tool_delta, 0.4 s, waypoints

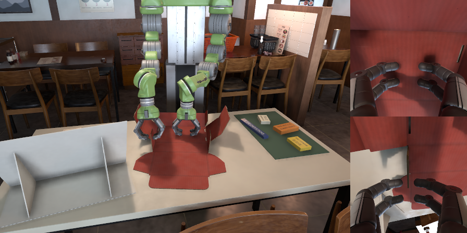R -109 560 928, 7 96 -26, 100 -8 -3, 20, tips 19 -18 130, 18 18 130, -18 18 130, -18 -18 130. L 50 625 1078, 0 100 -1, 100 0 -5, 35, tips 19 25 130, 18 -26 130, -18 -26 130, -18 26 130. Base. Camera 622, 0 44 90, 100 1 0

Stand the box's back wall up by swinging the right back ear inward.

R500499505500500499492t500501501i500499500m500498501r500501500 L505501518499501500508t501501503i500493505m500497501r500501501
